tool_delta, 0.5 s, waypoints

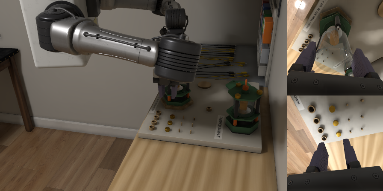R 58 564 1030, 0 100 0, 94 0 -34, 34. L 102 511 1209, 0 100 0, 97 0 25, 74. Base. Camera 728, -3 48 88, 100 6 0

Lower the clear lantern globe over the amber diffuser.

L500499555500500500496 B500500500
